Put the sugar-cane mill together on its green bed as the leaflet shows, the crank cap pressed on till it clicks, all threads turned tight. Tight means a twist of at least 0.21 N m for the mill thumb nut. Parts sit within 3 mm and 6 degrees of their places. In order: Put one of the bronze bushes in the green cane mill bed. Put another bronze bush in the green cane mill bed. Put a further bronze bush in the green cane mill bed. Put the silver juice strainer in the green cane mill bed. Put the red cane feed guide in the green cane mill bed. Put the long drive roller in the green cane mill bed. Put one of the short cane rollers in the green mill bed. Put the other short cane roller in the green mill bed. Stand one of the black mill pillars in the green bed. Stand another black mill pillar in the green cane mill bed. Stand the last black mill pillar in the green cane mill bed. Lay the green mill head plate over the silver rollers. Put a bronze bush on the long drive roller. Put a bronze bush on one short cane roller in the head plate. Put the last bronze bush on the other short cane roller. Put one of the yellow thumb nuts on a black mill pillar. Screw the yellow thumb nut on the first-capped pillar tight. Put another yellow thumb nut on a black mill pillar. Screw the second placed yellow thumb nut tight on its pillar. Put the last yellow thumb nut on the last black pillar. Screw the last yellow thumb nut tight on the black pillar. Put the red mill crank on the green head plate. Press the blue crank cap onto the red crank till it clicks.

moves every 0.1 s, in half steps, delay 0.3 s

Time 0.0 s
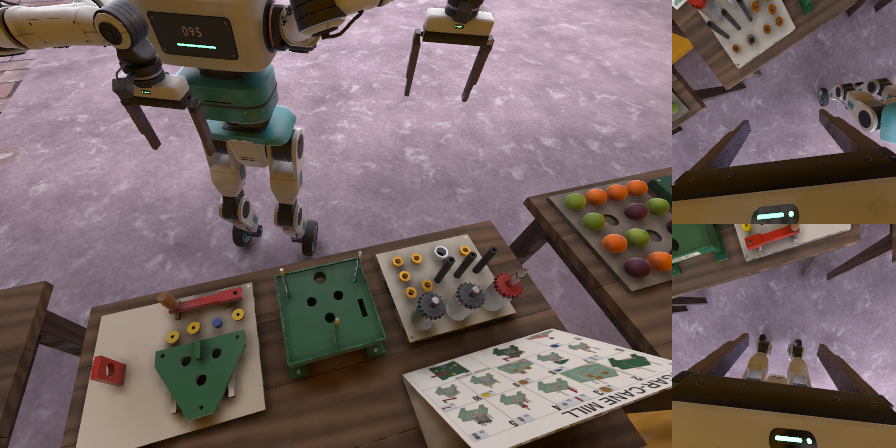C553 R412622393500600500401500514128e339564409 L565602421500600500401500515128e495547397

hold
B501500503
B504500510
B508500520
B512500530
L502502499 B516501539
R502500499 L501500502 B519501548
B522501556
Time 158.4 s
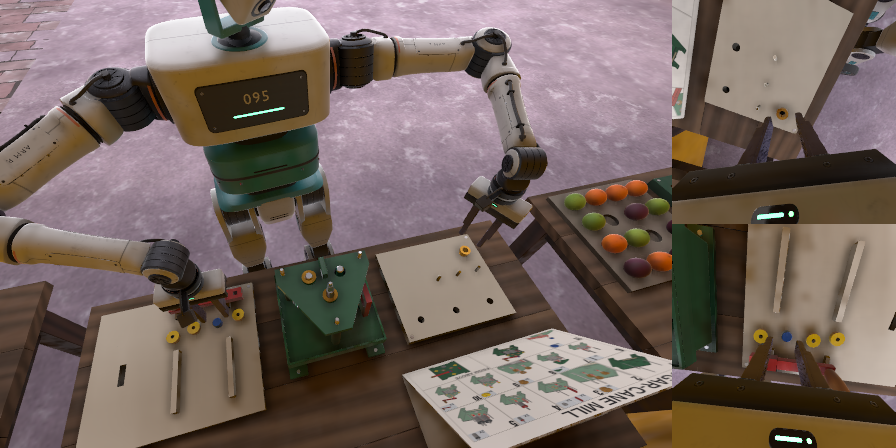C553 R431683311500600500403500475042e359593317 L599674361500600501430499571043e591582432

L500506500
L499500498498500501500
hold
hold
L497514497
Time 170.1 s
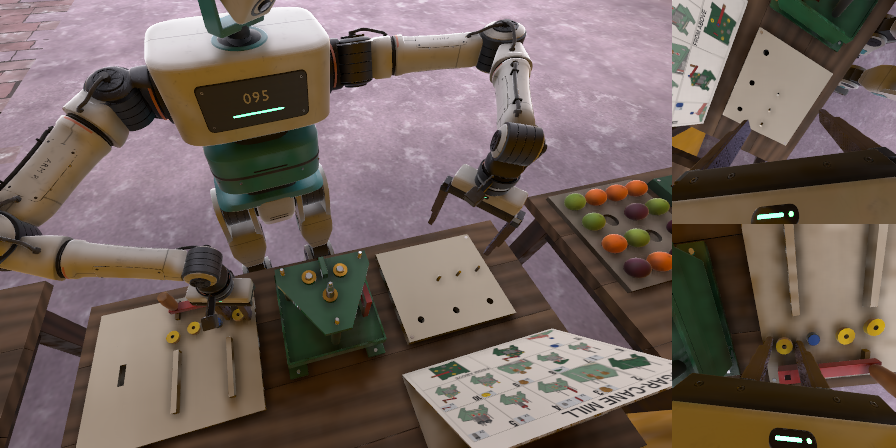C553 R443691314500600500400500501042e372600312 L577645347500600500421500561127e591573420

R500500500500500500460
hold
R500500500500500500490
R500500500500500500490
R500500500500500500490
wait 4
R500480500500502500500e497484497
R500458500500506500500
R500434500500514500500 L500500500
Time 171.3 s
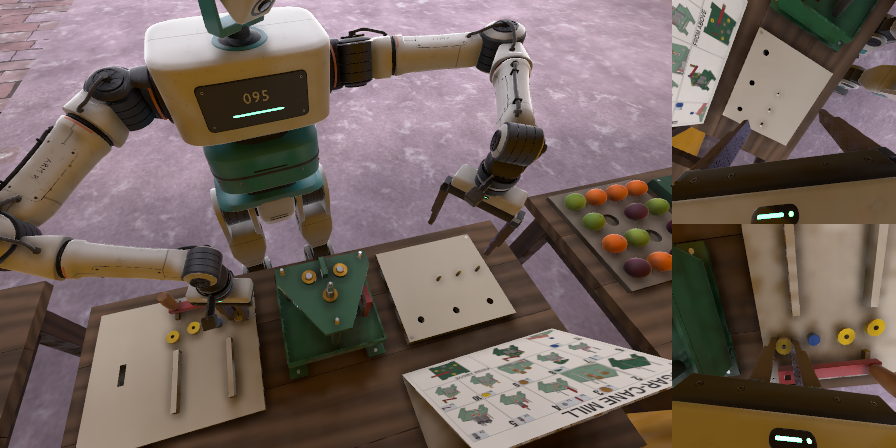C553 R443691314500600500400500501027e372600312 L577645347500600500421500561127e591573420

R500414500502520499500
R500402500500524500500
R502398499501526502500
R513400494501528502500
R528406489503530501500e525454486
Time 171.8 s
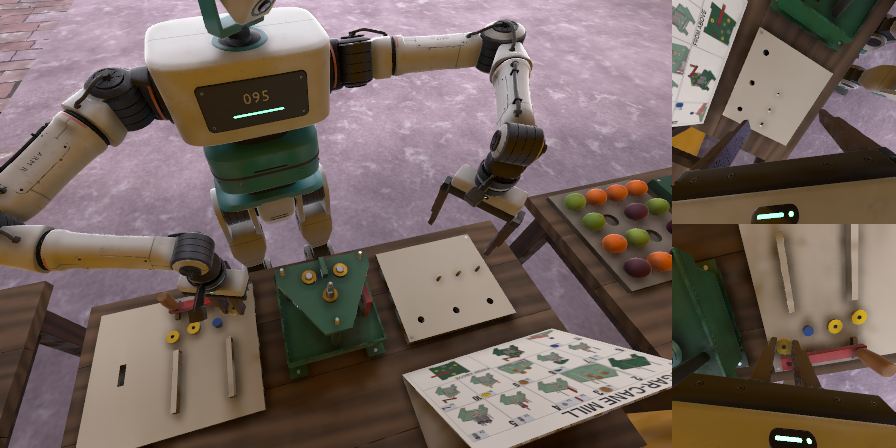C553 R443675314501600500401501512027e369592312 L577645347500600500421500561127e591573420

R547416483502532499500
R564426477500530500500
R577442473500528500500
R585452470500528500500
R587458470500526500500
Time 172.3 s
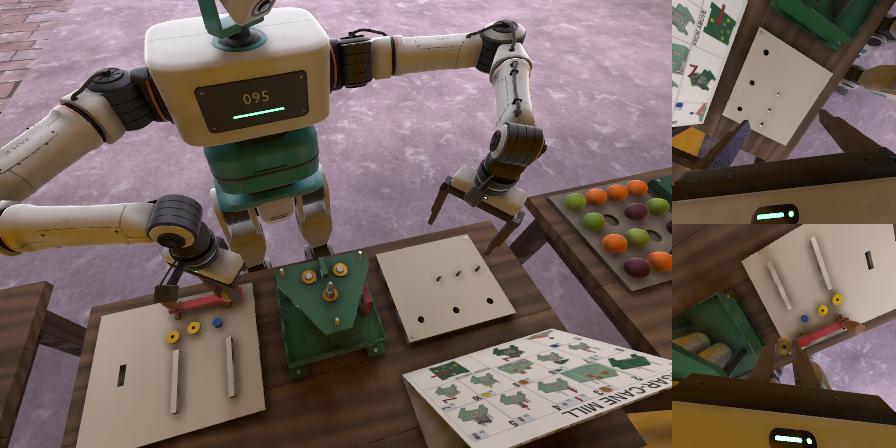C553 R451649311500600501408500540027e377581308 L577645347500600500421500561127e591573420

R588460467497526499500
R588458467497526499500
R588458467497526499500
R588460467497526499500
R589462469499526498500
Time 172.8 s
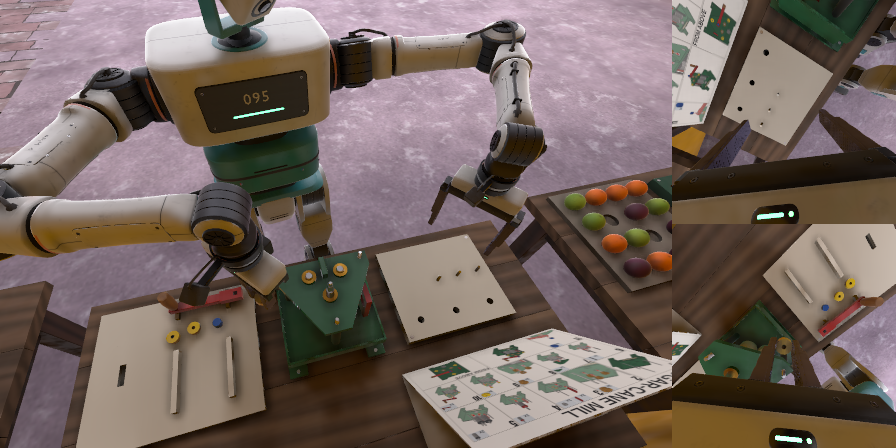C553 R474636303500600501421499562027e402574305 L577645347500600500421500561127e591573420

R588464467497526499500
R581470470497526499500
R552494479497520499500
R524516488497514499500
R506520494497508499500
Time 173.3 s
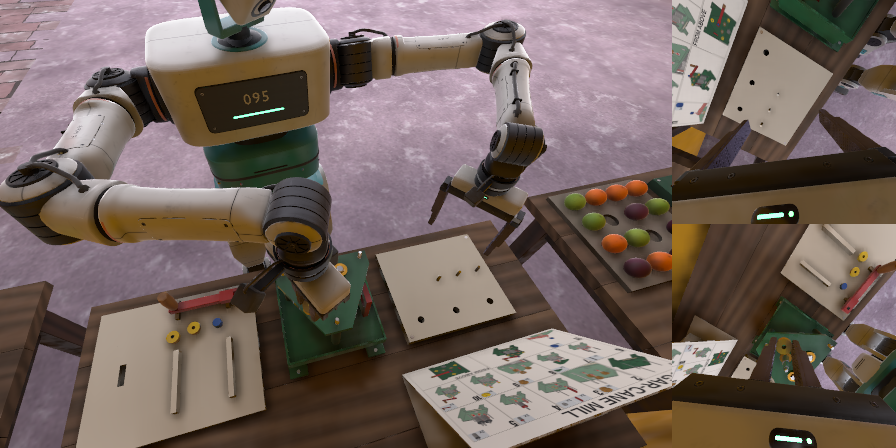C553 R498626295499600501439498579027e428569311 L577645347500600500421500561127e591573420

R503510497
hold
hold
hold
R501514504
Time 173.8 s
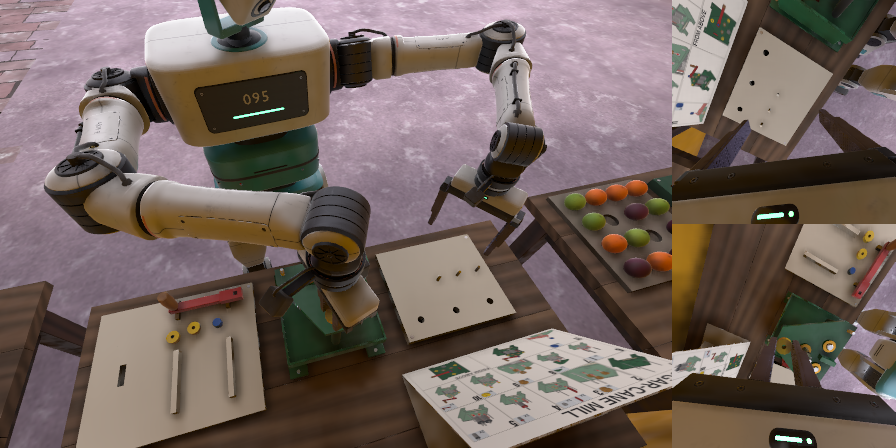C553 R503628293500600500447500585027e431570312 L577645347500600500421500561127e591573420

R504530507
R506538506
R508536506
R506528504
R501522504
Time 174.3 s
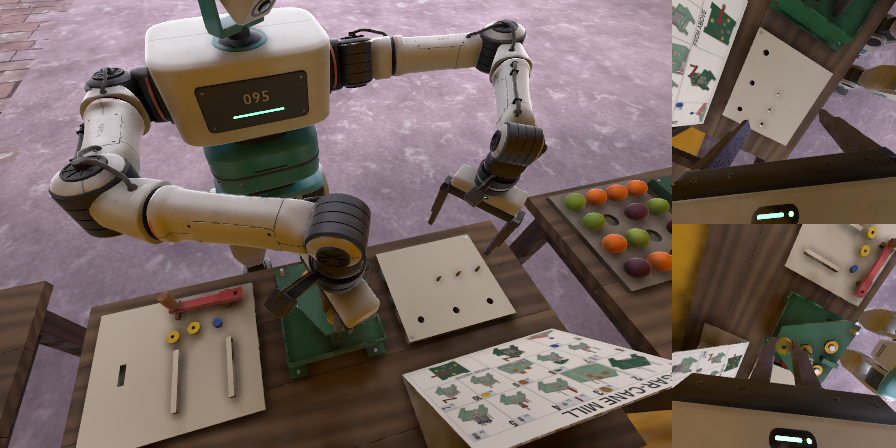C553 R504634294500600500447500585027e431573312 L577645347500600500421500561127e591573420

R501520502499500498500
R500522500
R500516500
hold
hold
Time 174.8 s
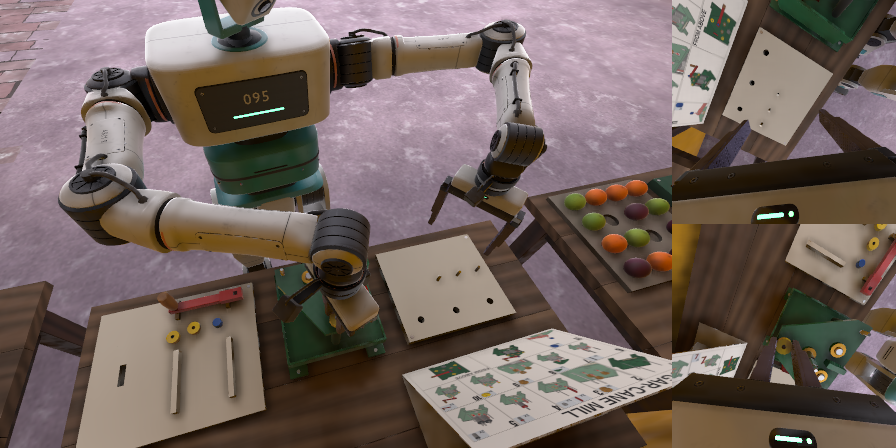C553 R505640295501600500447500585027e431576311 L577645347500600500421500561127e591573420

R500502500500544500500
R500502500500590500500
R500502500502606499500
R500502500502606499500
R500502500501606502500
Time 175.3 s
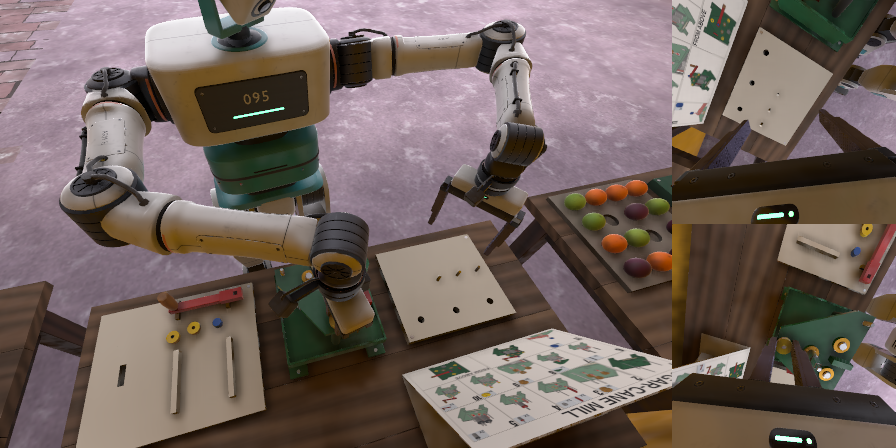C553 R505640295501600500476500597027e431576311 L577645347500600500421500561127e591573420

R500502500501606502500
R500502500502606499500
R500502500502606499500
R500502500502606499500
R500502500502606499500
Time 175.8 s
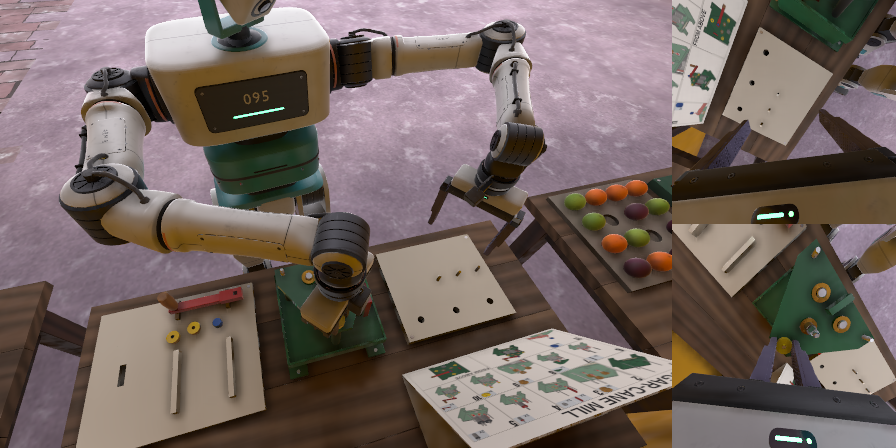C553 R505640295500600500569500572027e431575311 L577645347500600500421500561127e591573420

R500502500502606499500e500492500
R500502500502606499500
R500502500502606499500
R500502500502606499500
R500502500502606499500
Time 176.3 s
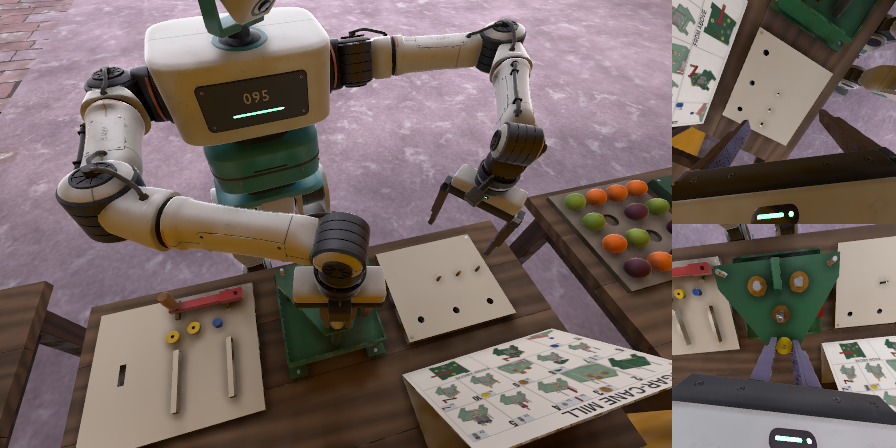C553 R505640295500600500596500471027e431574311 L577645347500600500421500561127e591573420

R500502500500606500500
R500502500500606500500
R500502500500598500510
R500502500500562500509
hold
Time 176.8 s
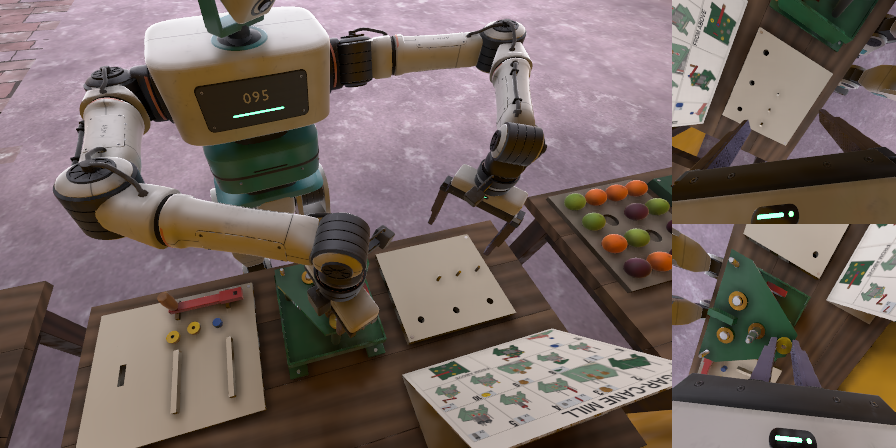C553 R505640295500600500528500404027e431573311 L577645347500600500421500561127e591573420

hold
hold
hold
R500500500500492500500
R500500500500454500500
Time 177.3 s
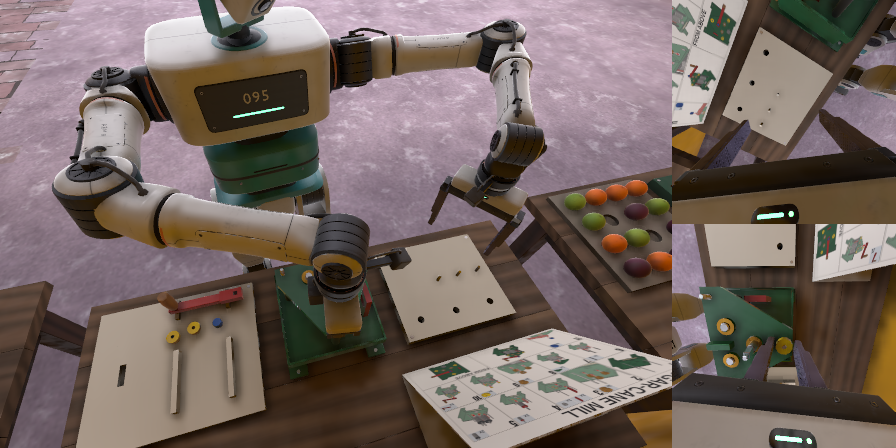C553 R505641295500600500511500401037e431572311 L577645347500600500421500561127e591573420

R500500500500414500500
R499500498500396500500
R500500500500392500500
R500500500500390500500
R500500500499390498500
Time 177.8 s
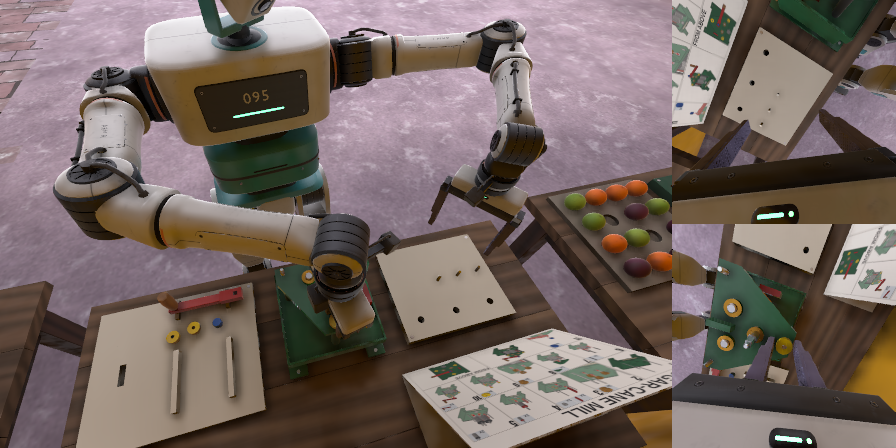C553 R505641294500600500560500420036e431573311 L577645347500600500421500561127e591573420

R500500500499392498500
R500500500500392500500
R500500500500390500500
R500500500499390498500
R500500500497392499500
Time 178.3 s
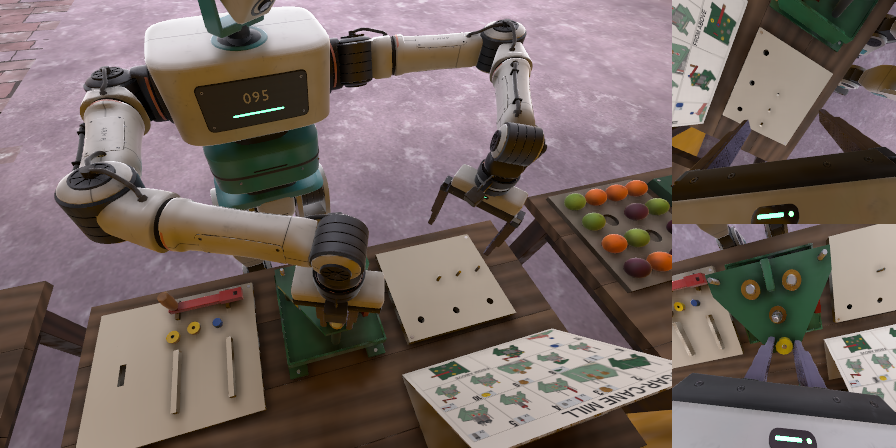C553 R505641295500600501599500510036e431575311 L577645347500600500421500561127e591573420

R500500500498392501500
R500500500500390500500
R500500500500390500500
R500500500500392500500
R500498500500392500500
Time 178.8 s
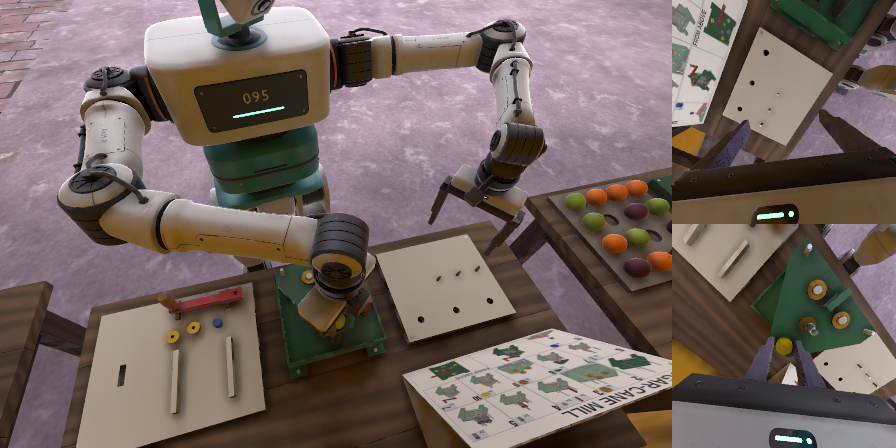C553 R505641295500600500542500591036e431576311 L577645347500600500421500561127e591573420

R500500500500392500500
R500500500500392500500
R500500500500390500500
R500500500500390500500
R500500500499392498500
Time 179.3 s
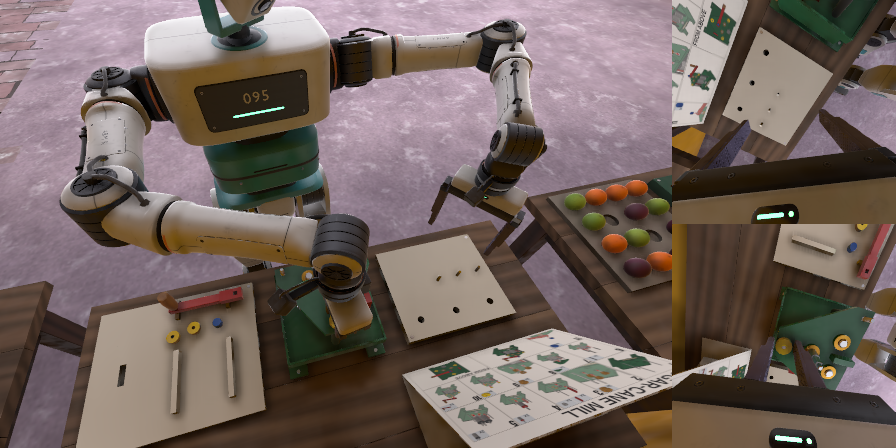C553 R505640295500600500445500583036e431576311 L577645347500600500421500561127e591573420

R500500500499392498500
R500500500500390500500
R500500500498390501500
R500500500498392501500
R500500500500392500500
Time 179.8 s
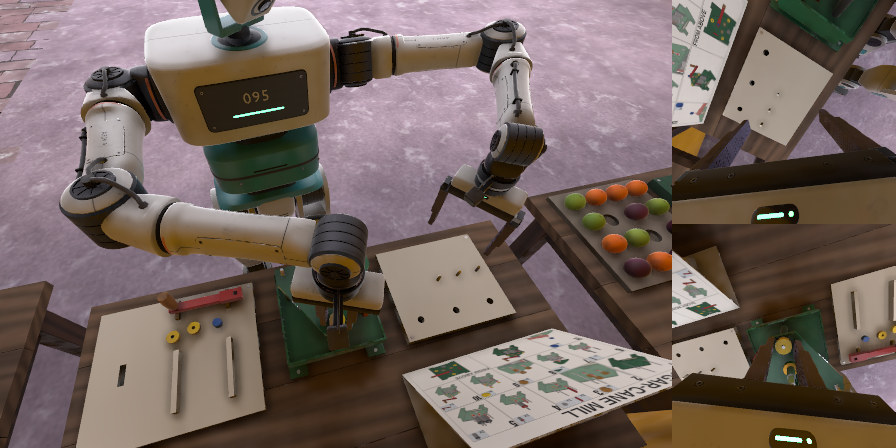C553 R505640295501600500401501485036e431577311 L577645347500600500421500561127e591573420

R500500500500392500500
R500500500500398500500
R500500500500436500500
R500500500
hold
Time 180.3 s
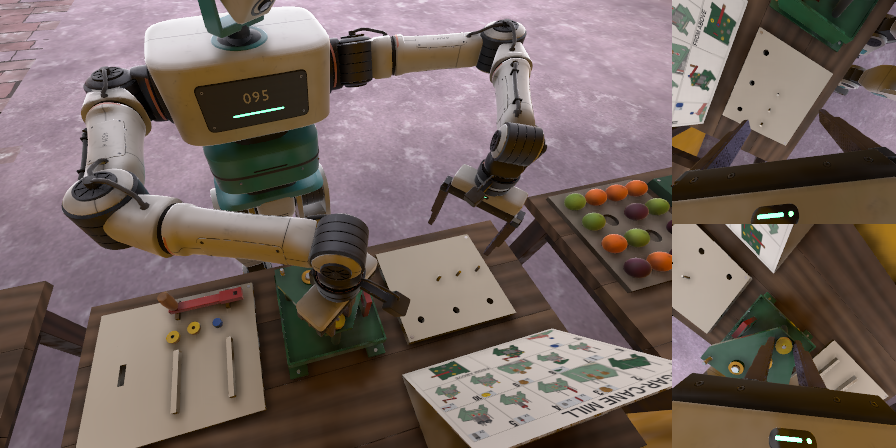C553 R505640295501600501451501413036e431578311 L577645347500600500421500561127e591573420

R500500500498500501464
hold
hold
hold
R500500500500508500500
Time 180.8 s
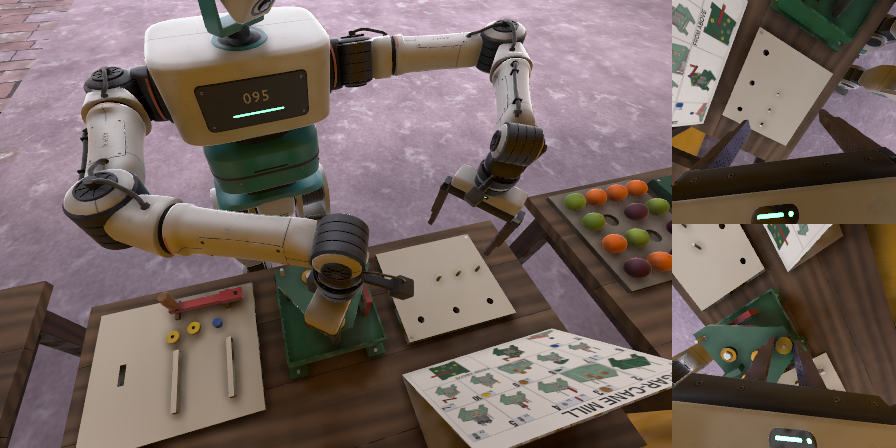C553 R505640295500600500460500408029e431578311 L577645347500600500421500561127e591573420

R500500500500546500500
R500500500502586499500
R500500500502606499500
R500500500500608500500
R500500500502608499500
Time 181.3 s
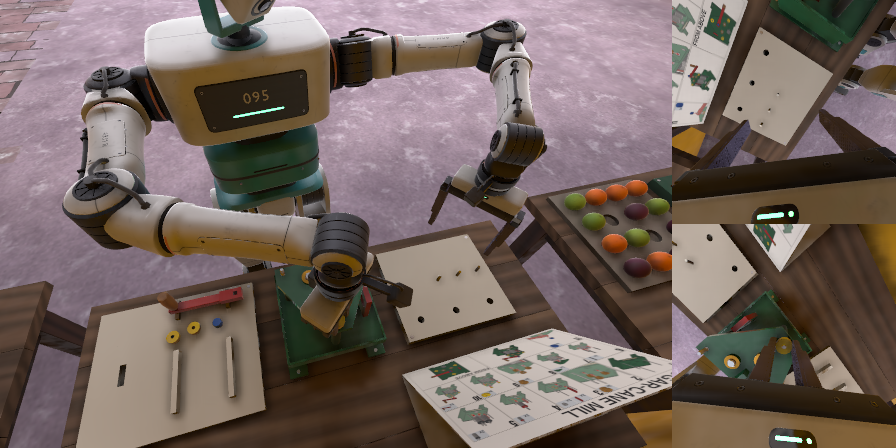C553 R505640295500600500432500427029e431577311 L577645347500600500421500561127e591573420

R500500500502610499500
R500500500500610500500
R500500500500608500500
R500500500502608499500
R500500500502610499500
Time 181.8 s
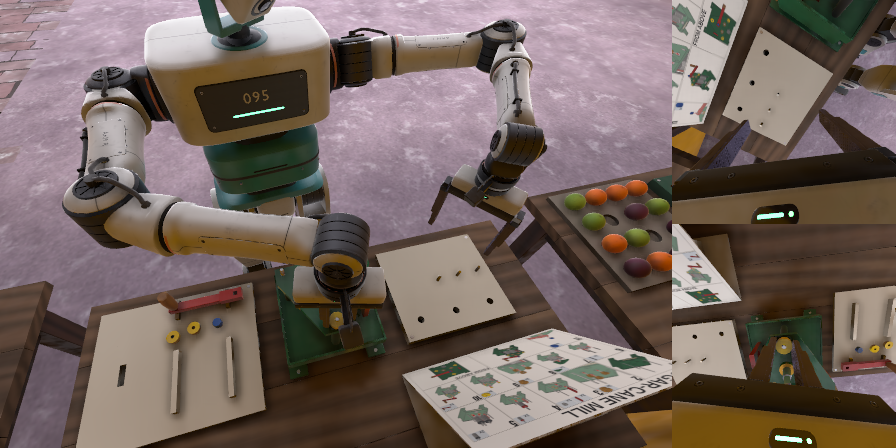C553 R505640295500600500405500531029e431577311 L577645347500600500421500561127e591573420

R500500500500610500500
R500500500500610500500
R498500501500608500500
R498500501500608500500
R498500501502610499500
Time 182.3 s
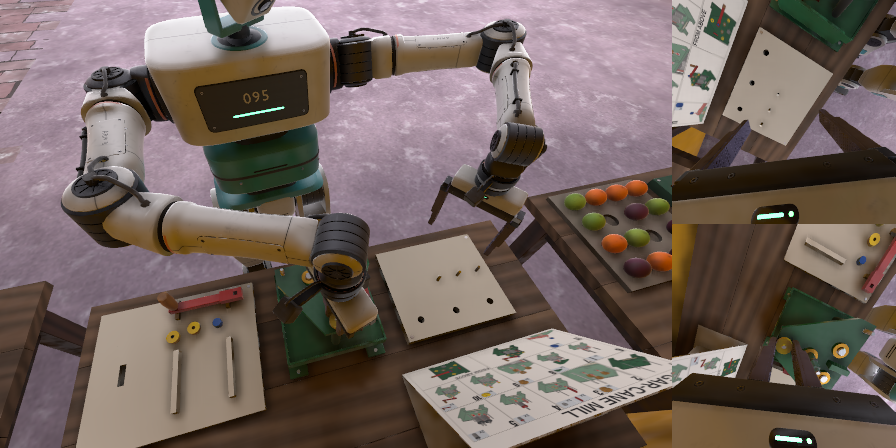C553 R505640295500600500477500597029e431577311 L577645347500600500421500561127e591573420

R498500501502610499500
R498500501502608499500
R498500501503608501500e499488503
R498500501503610501500
R500500500502610499500
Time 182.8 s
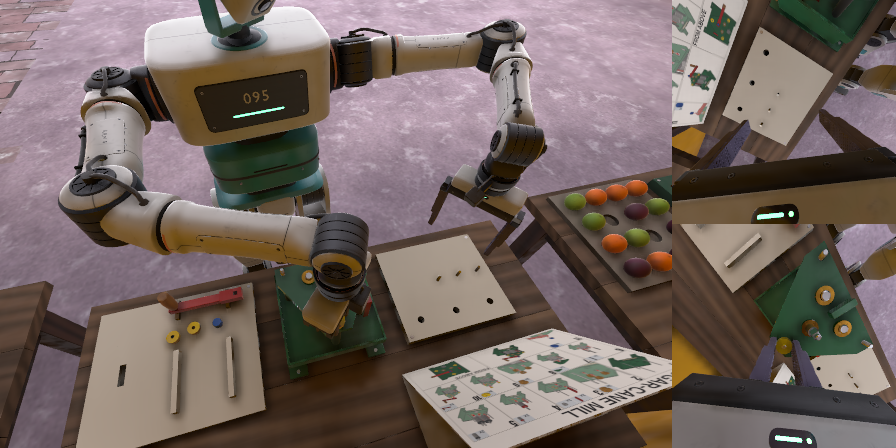C553 R505641295501600500571500570029e431576311 L577645347500600500421500561127e591573420

R500500500502610499500
R500500500502608499500
R500500500500608500500
R500500500500610500500
R500500500500610500500
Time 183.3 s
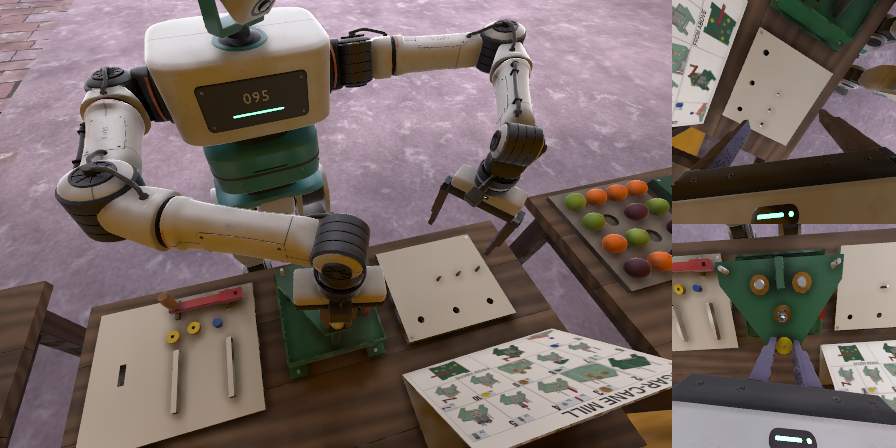C553 R505641295500600500599500485029e431574311 L577645347500600500421500561127e591573420

R500500500500608500500
R500500500502608499500
R500500500502602499500
R500500500500564500500
R500500500500522500500
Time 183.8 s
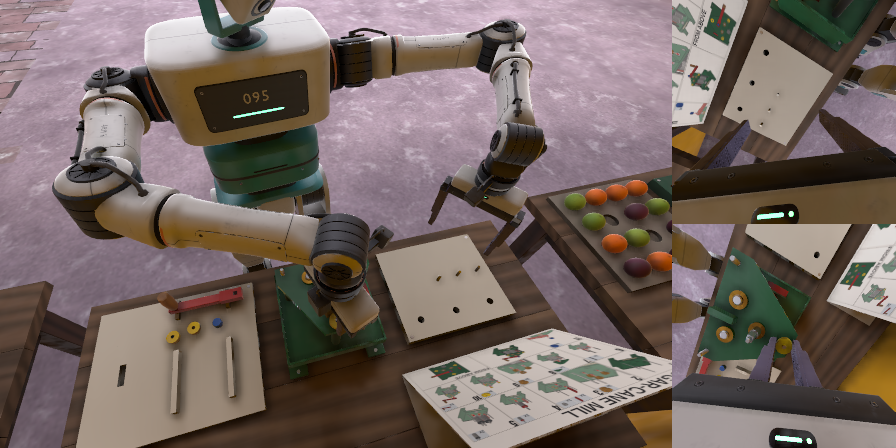C553 R505641295500600500538500408029e431572311 L577645347500600500421500561127e591573420

hold
hold
R500500500500500500510
R500500500500500500507
hold
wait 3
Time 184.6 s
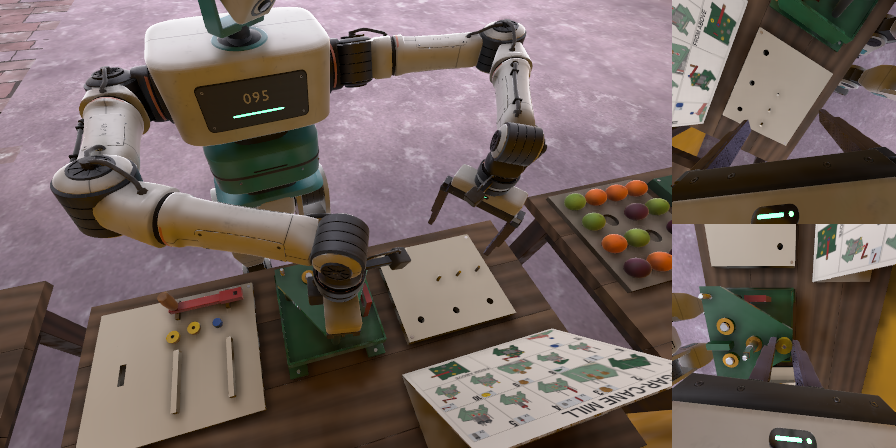C553 R505641295500600500511500401029e431572312 L577645347500600500421500561127e591573420

R500500500500476500500
R500500500500432500500
R500500500500402500500
R500500500500392500500
R499500498500392500500
